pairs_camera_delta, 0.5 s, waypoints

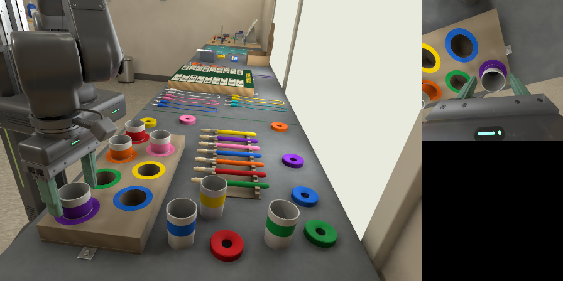R -237 92 457, -7 89 46, -29 42 -86, 72. Camera 382, 7 -89 -46

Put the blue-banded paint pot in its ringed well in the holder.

position x=+24 y=-34 z=-20
